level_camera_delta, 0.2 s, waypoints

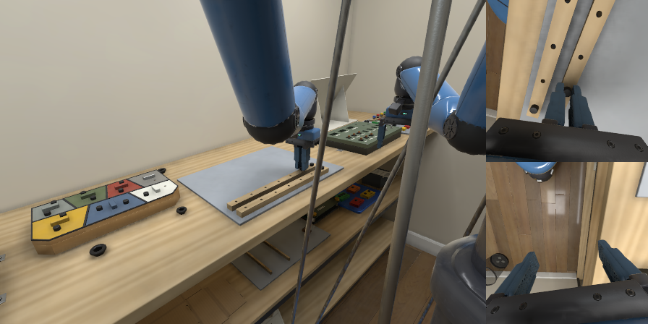R 471 276 731, 0 100 0, -78 0 62, 94. L 170 321 733, 0 100 0, -75 0 66, 13. Base. Camera 364, -2 38 93, 100 6 0

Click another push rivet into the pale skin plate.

R500500499500499499500 L470460490500500500488 B500500500
